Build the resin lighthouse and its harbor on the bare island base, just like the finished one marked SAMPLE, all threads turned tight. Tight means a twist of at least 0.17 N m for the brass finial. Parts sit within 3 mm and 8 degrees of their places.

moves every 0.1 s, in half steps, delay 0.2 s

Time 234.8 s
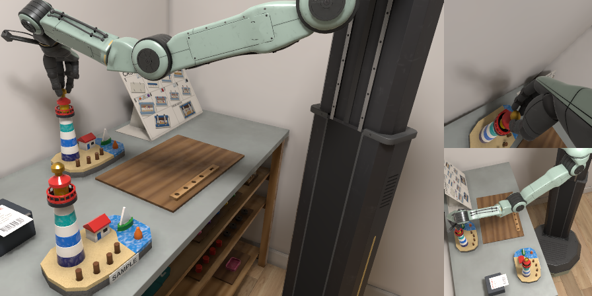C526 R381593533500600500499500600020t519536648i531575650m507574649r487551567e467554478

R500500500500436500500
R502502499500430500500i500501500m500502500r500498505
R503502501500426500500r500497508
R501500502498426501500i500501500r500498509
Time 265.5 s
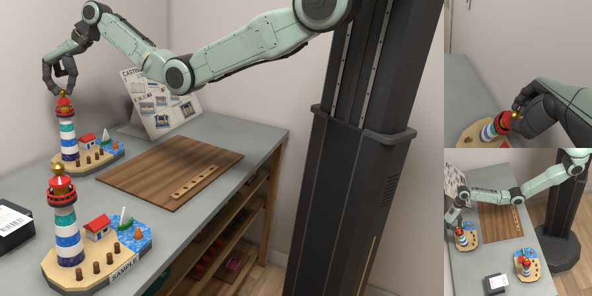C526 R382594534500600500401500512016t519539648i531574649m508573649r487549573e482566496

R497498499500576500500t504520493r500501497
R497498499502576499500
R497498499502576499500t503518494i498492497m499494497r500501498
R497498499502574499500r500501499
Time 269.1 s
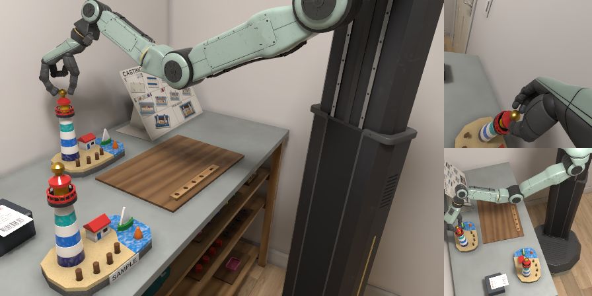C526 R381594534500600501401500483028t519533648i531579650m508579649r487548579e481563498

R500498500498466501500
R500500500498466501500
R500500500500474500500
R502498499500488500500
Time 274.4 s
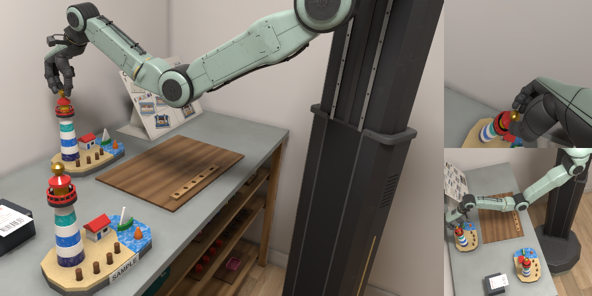C526 R382594534500600500421499561026t519533649i531577650m508579650r487548580e480571486

Rt500501500i499495500m500495500
Rt500499500i499500500m500495500
Rm500495500
Rt502513497i499493498m500496498r500500499
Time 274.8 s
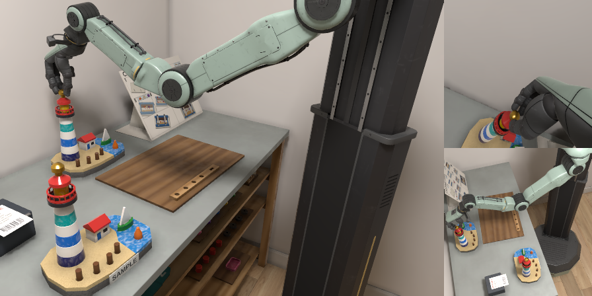C526 R381594534500600500421499561020t519535649i531574651m508573650r487548580e480571486

Rt503522493i499488496m500492495r500500496
Rt503524493i499487496m499490495
R499500498500506500500m499490495r500500496
R499500498500532500500t502522493r500500497
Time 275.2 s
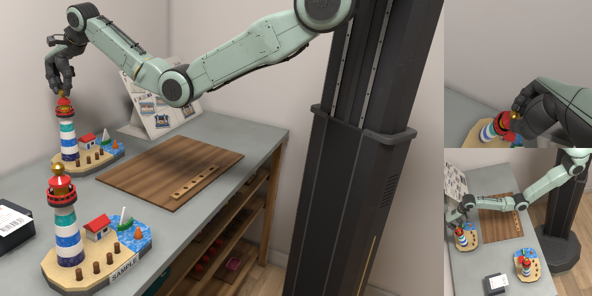C526 R382594534500600500421500561016t519537648i531573650m508571649r487548577e480571486

R499500498500560500500t503523492i497487495m500490495r500500497
R499500498500572500500t504526491i497485495m500489495r500501497
R499500498500574500500t505529489i497484494m500488494r500501497
R499500498500572500500t505531488i497483494m499487494r500501497
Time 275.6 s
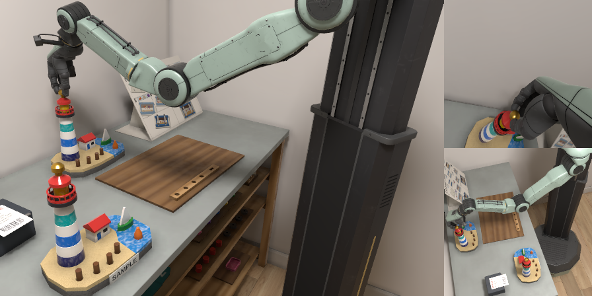C526 R382594534500600500443500582015t518538648i531573650m508571649r487548573e478570483

R499500498502560499500r500501497
R497500499501546497500t506531488
R499500498499540498500t506528490i496485495m500489495r500501498
R500500500500538500500t508529489i496485494m500488494r500502498
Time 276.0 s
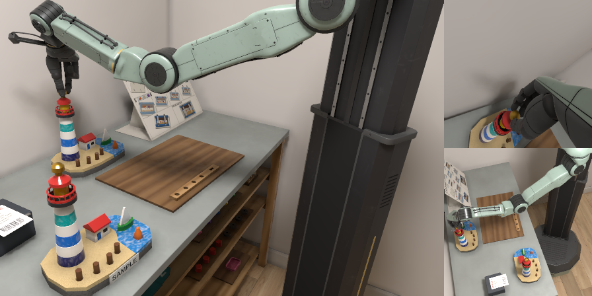C526 R382594533500600500489500599014t517539648i532572650m507571649r487550569e470560479

R498500501500534500500t508530488i496483494m500487494
R499500498500520500500t508528490i496485494m500489495
Rt507523492i497487495m500491496
Rt507526490i497485494m499489495
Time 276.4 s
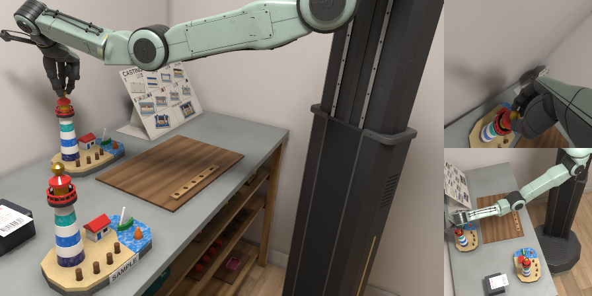C526 R382594533500600500515500599014t517538648i532572650m508571649r487552567e464546479

Rt508529489i497483494m499488495
Rt506524492i497487495m500490496
R498500501500498500500t502508498i499496499m501497499
R498500501500494500500t500499500i499500500m501500500
R498500501500480500500t500499500i500501500m500501500
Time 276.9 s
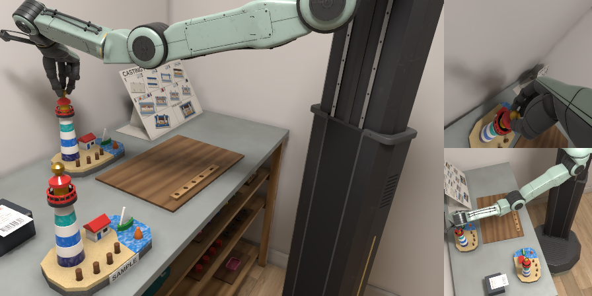C526 R382594533500600500516500599014t517539648i532572650m507571649r487552567e463545478

R498500501500464500500
R500500500500454500500t500500499i500501500m500501500
R502500499500448500500t500498500i500503500m500503500
R500500500500442500500t501495500i500506500m500507500r500498504
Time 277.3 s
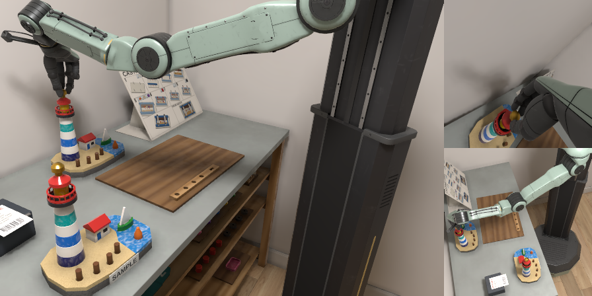C526 R381594534500600500501500600019t517536648i532574650m508573650r487552567e466553478

R500502500500434500500i499505500m500507500r500497507
R503502501500430500500t502498501r500497508
R503500501498428501500t501501500m500501500r500499507
R501500502498432501500r500500505
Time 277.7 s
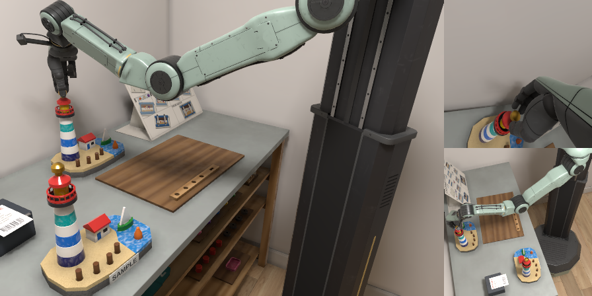C526 R381594533500600501457500590029t518532648i531579650m508579650r487550571e474566481

R501500502498458501500r500500504
hold
hold
R500500500500500500500
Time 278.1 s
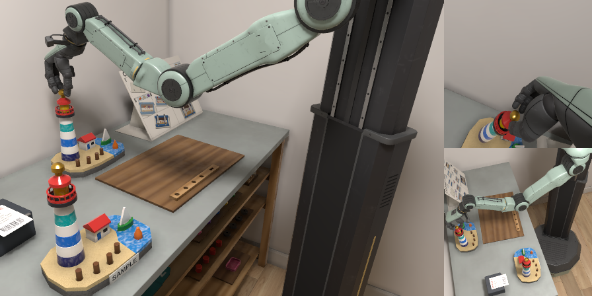C526 R382594534500600501421500561029t519533648i531580650m508580650r487549579e480571486

hold
hold
Ri500497500m500498500
Rt500504500i500494500m500495500
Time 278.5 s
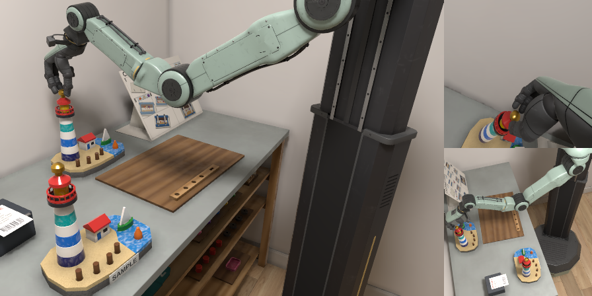C526 R382594534500600500420500561029t519533648i531580650m508580650r487548580e480571486

R501500497i500494500
Ri500494499m500495500
Rt500503500m500495500
R500500500t500499500i500499499m500495500
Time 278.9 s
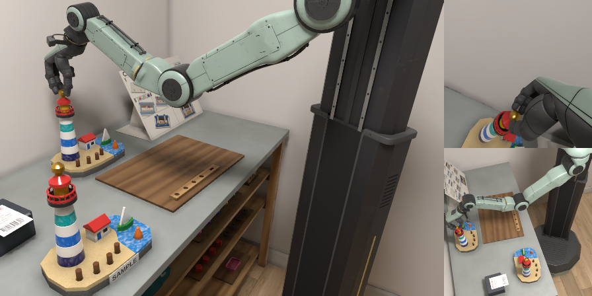C526 R382594534500600500421500561022t519535648i531575650m508576650r487548580e480571486

Rt501500500i500498500m500500499
Rt502512497i499493498m500496497r500500498
Rt503523493i498489496m500491495r500500496
Rt502522493i498489496
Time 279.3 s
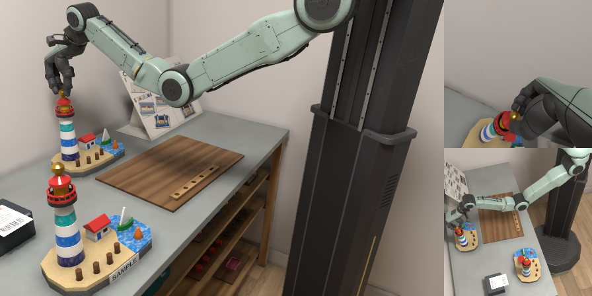C526 R381594534500600500421500561018t519536648i531573650m508573649r487548579e480571486

R500498500500506500500t502522493i498488496m499490496r500500496
R500498500500532500500t502521493r500500497
R500498500500560500500r500500497
R499498498500572500500r500501497
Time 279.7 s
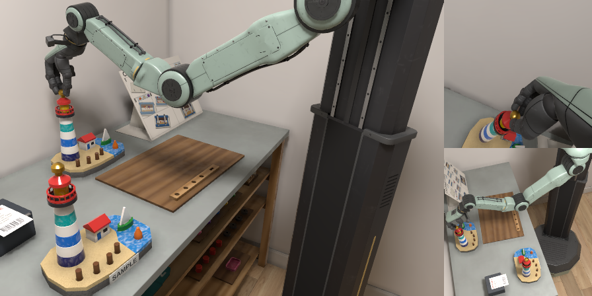C526 R382594534500600500428500569015t518538648i531573650m508572649r487548574e479571485

R499498498502576499500t504523492r500501497
R500498500502572499500t506526491i497487496m500489496r500501497
R502498499502558499500t507529489i497486495m500487495r500501497
R502498499500544500500t507530488i497485494m500486494
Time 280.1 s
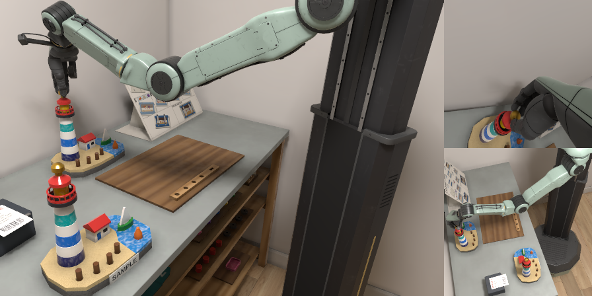C526 R381594533500600500469500595015t517538648i531572650m507572649r487549571e474565480

R500498500500538500500t506524492i497488496m500489496r500501498
R500498500499538498500t506522493m499490496r500502498
R500498500499536498500t507526491i497487496m499488495
R500500500500522500500t507524491i498487495m499489495
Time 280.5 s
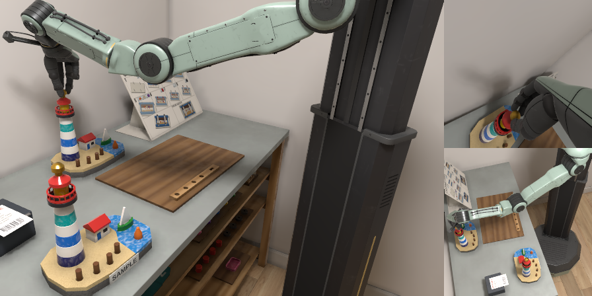C526 R381594533500600500507500600015t517538648i531572650m508572649r487551567e465550478

Rt507521493i498489496m500491496
Rt508524491i497488495m500489495
Rt508527490i497486495m500488495
Rt506522493i498489496m500490496
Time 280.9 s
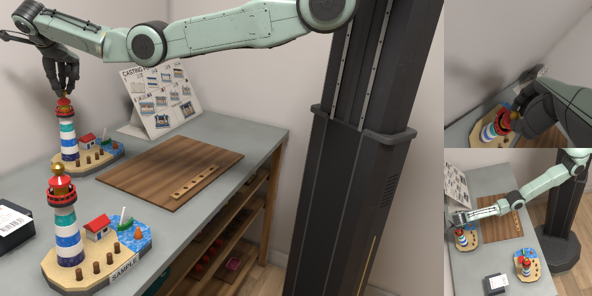C526 R381594533500600500517500599015t517538648i531572650m508572649r487552567e463544478

R502498499500498500500t502508498i499496499m500497499
R500498500500492500500t500499500i500501500m499500500
R500500500500478500500m499501500
R500500500500466500500t500499500i500501500m500501500
R502500499500456500500i500501500m500501500
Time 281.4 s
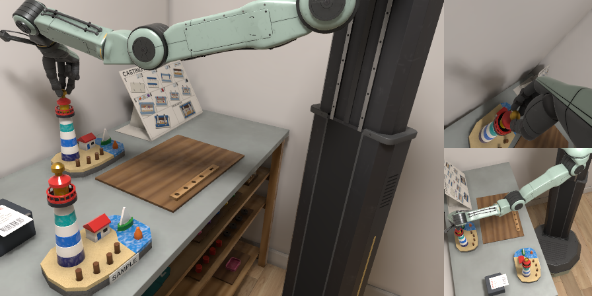C526 R381594533500600500513500599017t517537648i531573650m508573650r487552567e464546478

R502500499500446500500t500498500i500503500m500503500
R500500500500440500500t501495500i499506500m500506500r500498504
R500500500498436501500t501496500m501506500r500498506
R503500501498438501500t502499500r500499506
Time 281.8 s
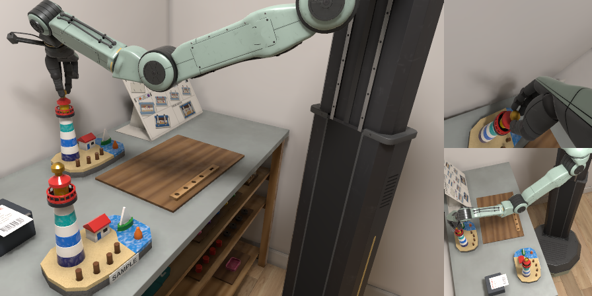C526 R382594533500600500480500598021t517535648i532575650m507574650r487552567e470561479

R503500501500462500500m501501500r500499507
Rr500499506
Rr500498505
Rr500499503
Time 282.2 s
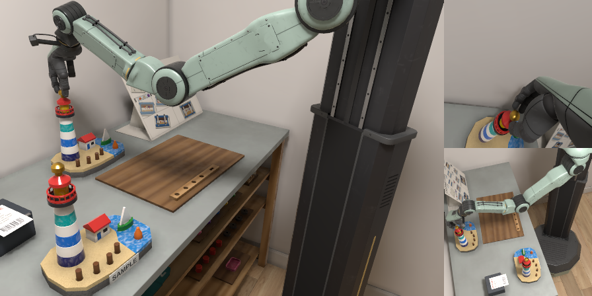C526 R382594534500600500442500582029t519532648i531580650m508580650r487550574e477569482

R500500500t500501500i500497500m500498500
Rt500504500i500495500m500495500
Ri500495500
Ri500494500m500495500
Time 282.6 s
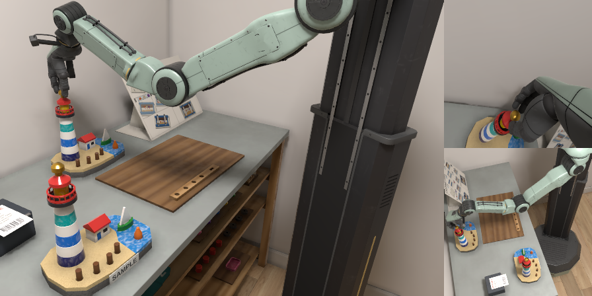C526 R382594533500600500442500581028t519533648i531580650m509580650r487548579e477569482

Rt500503500i500494500m500495500
Rt500498500i500499499m500495500
Rt501505499i499496499m499497499
Rt502518495i498490497m499493496r500500497
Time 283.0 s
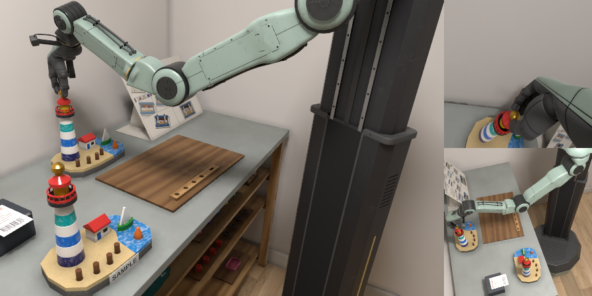C526 R381594534500600500442500582019t519536649i531574651m509573650r487548579e477569482

Rt504530490i497484495m499488494r500500496
Rt503523493i498488496m500491496
R500500500500506500500i498487496m500490496r500500497
R500500500500534500500r500500497
R499500498500564500500r500500497
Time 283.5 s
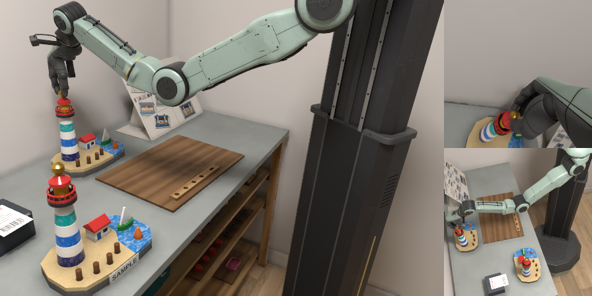C526 R382594534500600500442500582016t519538648i531573650m508572649r487548576e477569482

R499500498500568500500t505526490i497485494m499487494r500501497
R502500499502552499500t507529489i497484494m498485493r500501497
R502500499502542499500t509531488r500501497
R502500499500540500500r500501497
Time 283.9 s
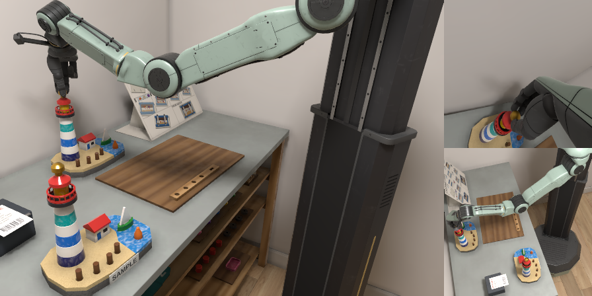C526 R381594533500600500476500597015t515538648i531571650m509573650r487549572e471562479

R500500500500538500500t510530489m500485493
R500498500499534498500
R502498499499522498500t511530489r500502499
hold
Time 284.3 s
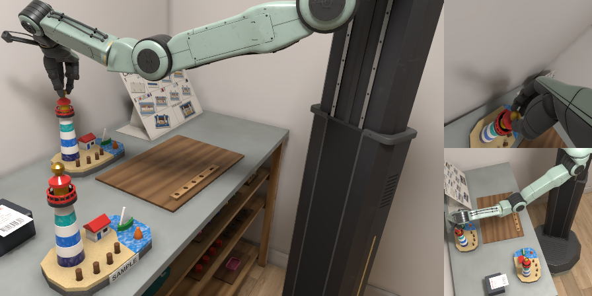C526 R381594533500600501507500600014t514539648i531571650m507572650r487550569e465550478

Rt512530488i496484494
hold
Rt509523492i497488496m499488495
Rt503508498i499496498m500496498
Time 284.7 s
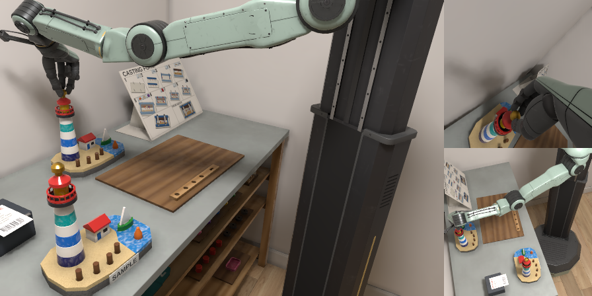C526 R381594533500600500516500599014t515539648i531571650m508572650r487552567e463544478

Rt500499500i501500500m500501500
Ri500501500
Rt500499500
R500500500i499501500m500501500
Rt500498500i500502500m500503500
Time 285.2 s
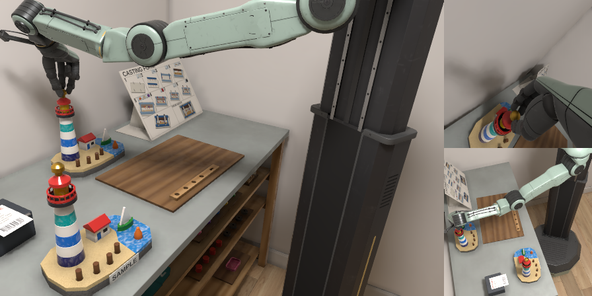C526 R381594533500600500516500599018t514537648i532573650m508574650r487552567e463544478

Rt502494500i499507499m500506499r500498503
Rt504494500i499508499r500497507
Rt504498501i499505500m500503500r500497508
Ri500501501r500499507
